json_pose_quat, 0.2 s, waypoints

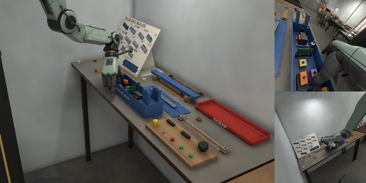R 457 18 27, 5 -14 -99, -69 -72 6, 79, tips 20 -10 147, 19 123 149, 8 52 89, -14 48 80. Base. Camera -225 -1154 671, 51 74 -43, 83 -56 2
{"arm": {"position": [0.457, 0.018, 0.027], "rotation": [0.054, 0.925, -0.372, 0.050], "gripper": 0.079, "thumb": [0.020, -0.010, 0.147], "index": [0.019, 0.123, 0.149], "middle": [0.008, 0.052, 0.089], "ring": [-0.014, 0.048, 0.080]}, "base": [0.000, 0.000, 0.000]}

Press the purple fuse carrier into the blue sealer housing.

{"arm": {"position": [0.457, 0.018, 0.031], "rotation": [0.038, 0.918, -0.393, 0.035], "gripper": 0.076, "thumb": [0.021, -0.008, 0.147], "index": [0.019, 0.125, 0.148], "ring": [-0.014, 0.049, 0.079]}}
